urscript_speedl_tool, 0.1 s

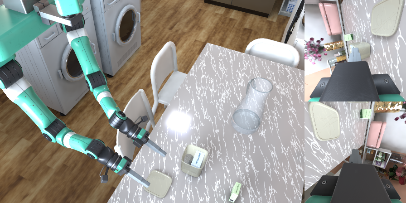R -20 989 440, 81 43 -40, 38 -90 -20, 0. L 50 988 576, 80 43 -42, -38 90 19, 0. Base. Camera 1115, 0 75 66, 100 0 0

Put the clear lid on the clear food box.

speedl(in_tool([-0.001, -0.077, 0.036, 0.00, 0.00, 0.00]), a=5) # right
rq_move(255) # right
speedl(in_tool([0.000, 0.075, 0.036, 0.00, 0.00, 0.00]), a=5) # left
rq_move(254) # left
set_base([0.000, 0.000, 0.00])
